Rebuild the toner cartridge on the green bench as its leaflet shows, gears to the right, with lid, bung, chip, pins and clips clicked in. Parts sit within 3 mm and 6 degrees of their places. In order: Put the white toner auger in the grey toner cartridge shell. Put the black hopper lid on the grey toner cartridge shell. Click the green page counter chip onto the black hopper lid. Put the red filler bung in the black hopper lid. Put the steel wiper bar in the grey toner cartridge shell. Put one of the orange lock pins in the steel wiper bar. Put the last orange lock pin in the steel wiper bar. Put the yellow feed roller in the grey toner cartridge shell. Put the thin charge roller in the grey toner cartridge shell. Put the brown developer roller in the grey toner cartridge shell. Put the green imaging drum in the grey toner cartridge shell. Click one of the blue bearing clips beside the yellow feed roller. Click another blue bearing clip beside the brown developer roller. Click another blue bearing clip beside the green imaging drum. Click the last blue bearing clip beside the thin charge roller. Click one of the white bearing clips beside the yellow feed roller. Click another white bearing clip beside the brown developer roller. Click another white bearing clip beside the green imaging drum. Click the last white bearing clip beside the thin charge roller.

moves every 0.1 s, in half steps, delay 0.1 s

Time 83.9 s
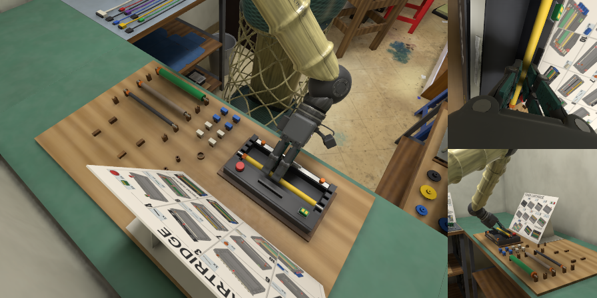C559 R536629314456571445456429445013e485508393

R501504498
R502506500
R500508502
R500510502
R500510500
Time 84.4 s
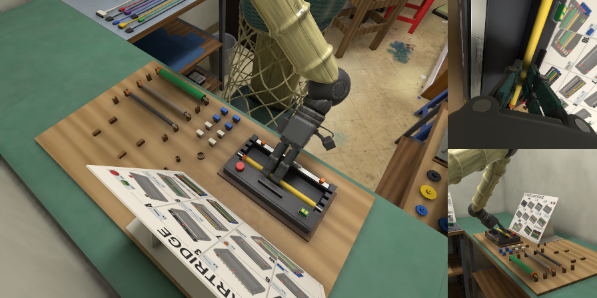C559 R536631314456571445456429445013e485509393

R500510500
hold
R500504502
hold
hold
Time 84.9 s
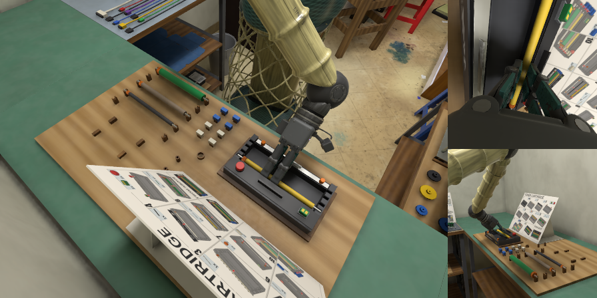C559 R536633314456571445456429445013e486511392

hold
R500500500500500500510
R500500500500500500507
hold
hold
hold
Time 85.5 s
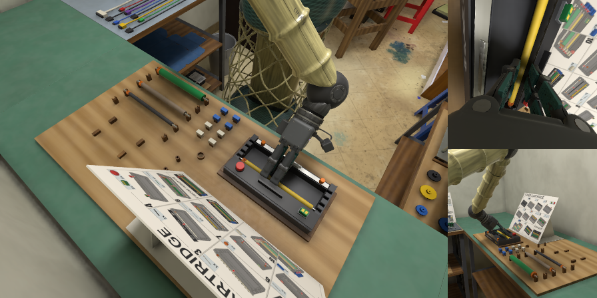C559 R536633314456571445456429445020e486511392

hold
R503496503
R504490507
R503480514502500500500e491488506
R496470519504500499504e480480511
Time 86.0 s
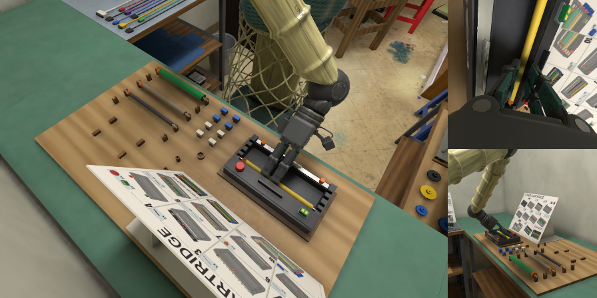C559 R537632315456571445456429445020e486510393

R472462527507500494500e455462525
R445458538510500491500e427456538
R423468547514500488500e404464546
R410484554516500488500e395474550
R406494555518500488500e390480555
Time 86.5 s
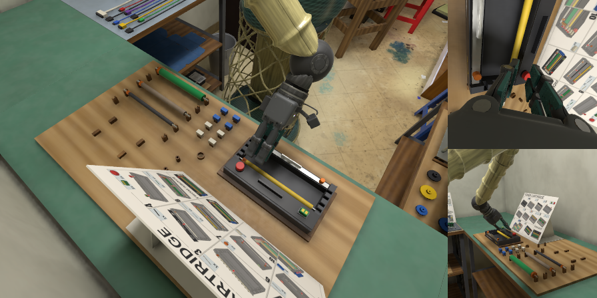C559 R524623325461578451451438439024e471501401

R408498555517500486500e395486558
R408498555517502486500e398490562
R407500557518502488500e399494567
R406500555518500488500e402498571
R408498555518500488500e405500576
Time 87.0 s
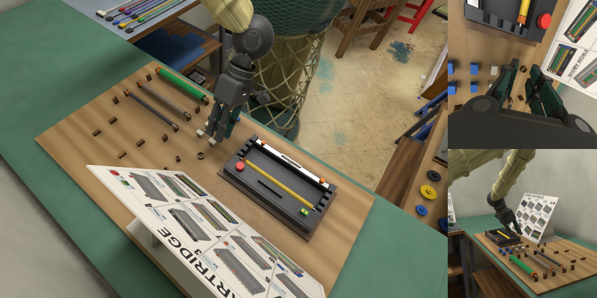C559 R499622341471589464444454431024e442497417

R406498555518500488500e410502579
R406500555518500488500e415506582
R408500555518500488500e419510583
R408498555519500485500e424514584
R408498555520502487500e428516585
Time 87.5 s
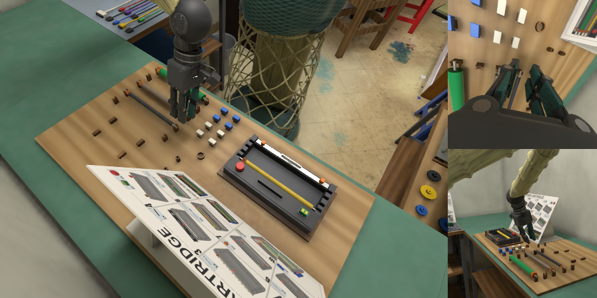C559 R474622356483596479440473425024e418498439

R408500555518502488500e434522586
R408504555518500488500e438526585
R408508553518500488500e445530579
R417518549516500488500e454532567
R430524542512500491500e464534554
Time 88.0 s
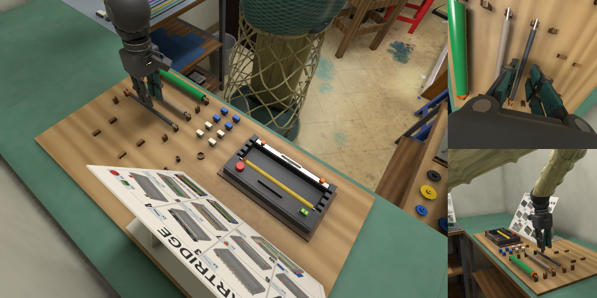C559 R449623372496600495437493423024e400504463

R453518526509500496500
R477510514505500497500
R493504506
hold
hold
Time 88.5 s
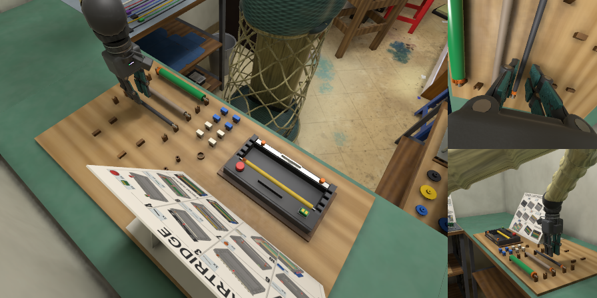C559 R440627377501600500437500422024e394510472

hold
R505506497
R509514494
R511520493
R509524494
R505524495500500502500
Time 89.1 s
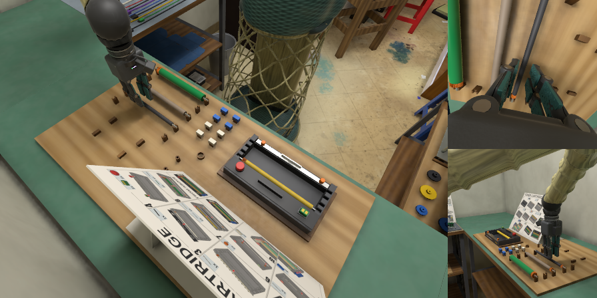C559 R442630376500600500437500422024e395511469

R503520497
R502514500
R500508500
R500504500
hold
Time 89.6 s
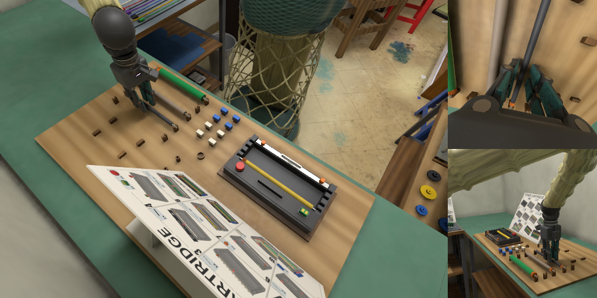C559 R442634376500600500437500422024e396512466

R502500501500500500482
hold
hold
hold
hold
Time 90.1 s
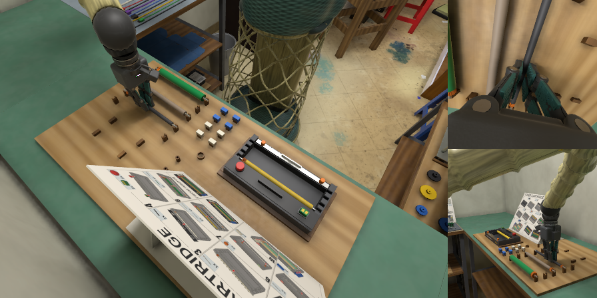C559 R442635376500600500437500422011e396512466

hold
R500490500e496502507
R502478500
R505458497501500498500
R515446492
R537454481507500496500e514486480
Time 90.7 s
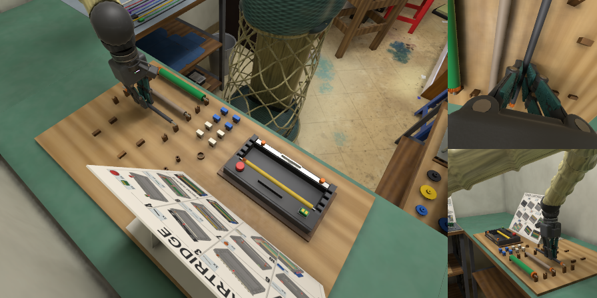C559 R443630376500600500437501422011e396511468

R560472467511500493500e523498449
R578490457514500488500e532508427
R589498452515500486500e538514417
R593500451517500486500e541522412
R595500449517500486500e543526414
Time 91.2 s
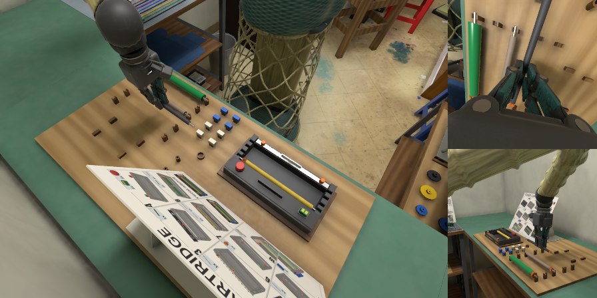C559 R459623366508599511437513423011e403510453

R595502449515500486500e544528419
R593502451515500486500e547534421
R593500451515500486500e549536422
R593500451515500486500e552538426
R593502451515500486500e556540427
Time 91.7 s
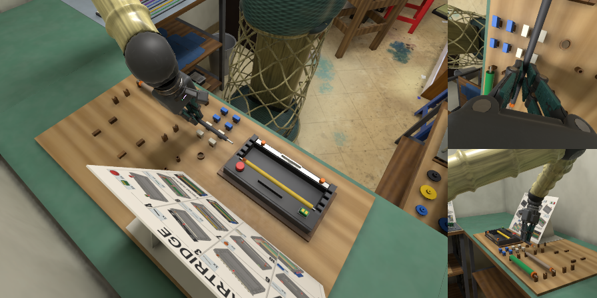C559 R485623352520594526440533427011e416518430

R593502451515500486500e559544428
R593500451515500486500e562546432
R593502451515500486500e565550435
R593502451515500486500e571550436
R593502451515500486500e574554439
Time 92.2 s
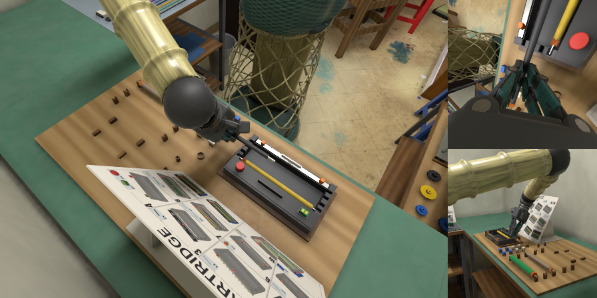C559 R510624338532586540446551433011e433530411

R593506451515502486500e580558440
R591514451516502488500e585560445
R584520455514500488500e585560451
R573526462512500489500e577560461
R548520476508500492500
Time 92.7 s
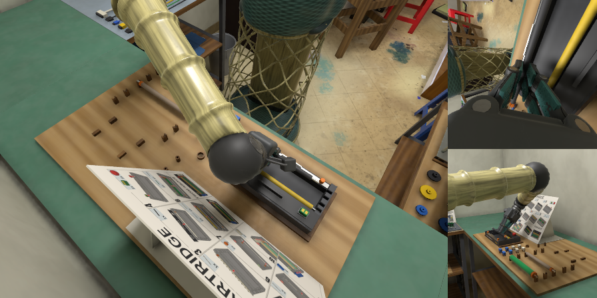C559 R535626325542574552453567442011e455546395

R524512490
R507504496500502500500
hold
hold
hold
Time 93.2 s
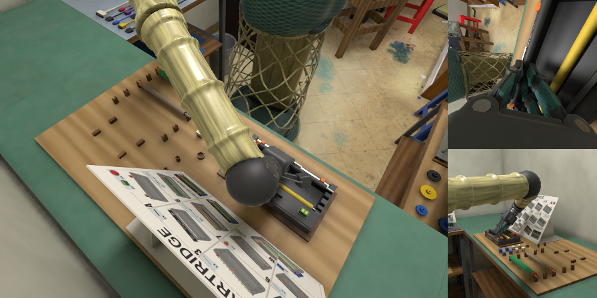C559 R542629321544571555455571445011e463552391

hold
R500502502
R500506502
R500508502
R500510500
R500512500
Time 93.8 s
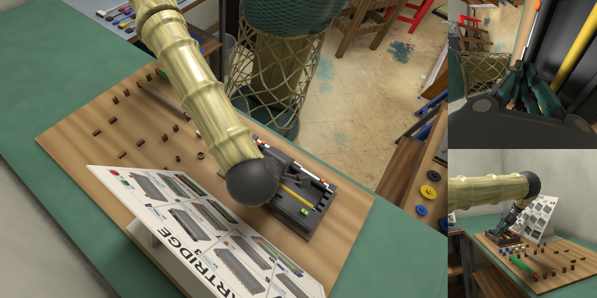C559 R542631321544571555455571445011e463552391

R500514500
R500512500
R500510500
R500506500
hold
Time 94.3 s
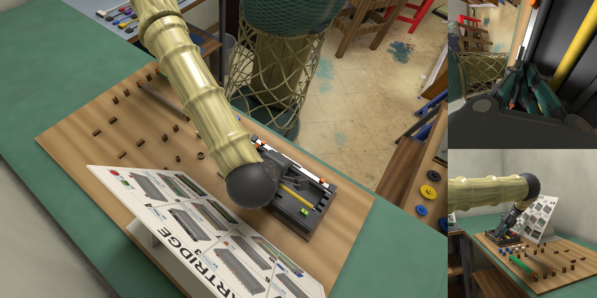C559 R542634321544571555455571445011e464554391

hold
R500500500
hold
R500500500500498500510
R500500500500498500507
R500500500500500500500
R500500500
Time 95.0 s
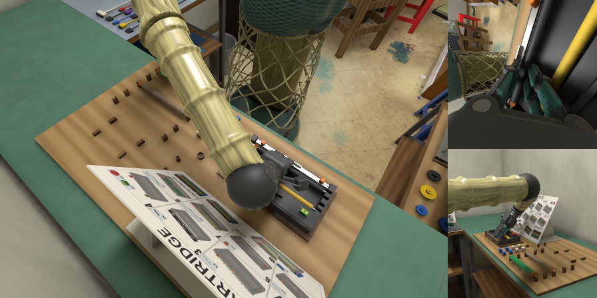C559 R542634321544571555456571445021e464554391

hold
hold
R498496499
R495490495
R488480493
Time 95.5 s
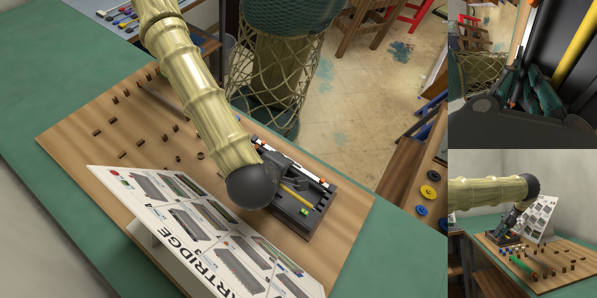C559 R542634321544571555456571445018e464554391

R479468499496500501510
R461456518493500506500e450454522
R443450538490500509500e424436537
R428462552486500510500e411430548
R419478558484500512500e405434560
